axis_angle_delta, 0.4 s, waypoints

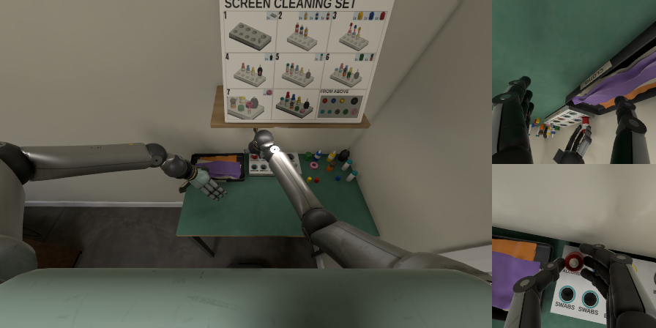R 712 -44 85, 49 10 -87, 26 -97 3, 26, tips 0 -22 145, 23 17 146, 0 22 147, -23 17 146. L 517 150 93, 23 -39 -89, 85 52 -1, 126, tips 0 75 145, 23 -74 147, 0 -74 147, -23 -74 147. Base. Head 0 54. Camera 129 2 784, 58 0 -81, 0 -100 0

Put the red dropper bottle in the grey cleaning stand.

right position: 0.0 -0.1 -0.1; rotation: 1.00 0.04 0.00 0.7; gripper: 1.1; thumb: 0.0 0.3 0.0; index: 0.0 0.1 0.0; middle: 0.0 -0.4 -0.1; ring: 0.0 0.1 0.0
left position: 0.0 0.0 0.0; rotation: 0.97 0.26 0.00 0.1; thumb: 0.0 0.0 0.0; index: 0.0 0.0 0.0; middle: 0.0 0.1 0.0; ring: 0.0 0.0 0.0
base: 0.0 0.0 0.0
